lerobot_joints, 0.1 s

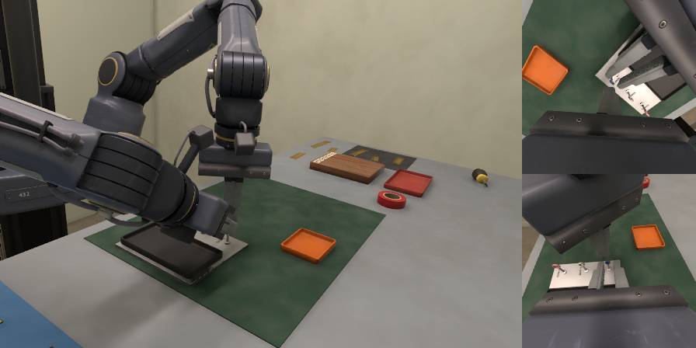R joints 10 76 46 61 -12 56 -86, 571 99 852, -16 79 -59, 98 20 0, 16. L joints 9 52 33 80 131 -68 -2, 554 131 853, 0 -1 -100, -65 -76 0, 0. Torso joints 459. Camera 958 -243 1125, -64 69 -34, 71 70 9
{"right_j1.pos": 9.6, "right_j2.pos": 75.8, "right_j3.pos": 45.6, "right_j4.pos": 61.4, "right_j5.pos": -11.8, "right_j6.pos": 56.0, "right_j7.pos": -85.5, "right_grip.pos": 15, "left_j1.pos": 9.2, "left_j2.pos": 51.8, "left_j3.pos": 32.6, "left_j4.pos": 79.7, "left_j5.pos": 131.2, "left_j6.pos": -68.2, "left_j7.pos": -2.1, "left_grip.pos": 0, "t1.pos": 458.9}

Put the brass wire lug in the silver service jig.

{"right_j1.pos": 9.6, "right_j2.pos": 75.8, "right_j3.pos": 45.6, "right_j4.pos": 61.4, "right_j5.pos": -11.8, "right_j6.pos": 56.0, "right_j7.pos": -85.5, "right_grip.pos": 12, "left_j1.pos": 9.2, "left_j2.pos": 51.8, "left_j3.pos": 32.6, "left_j4.pos": 79.7, "left_j5.pos": 131.2, "left_j6.pos": -68.2, "left_j7.pos": -2.1, "left_grip.pos": 0, "t1.pos": 458.9}
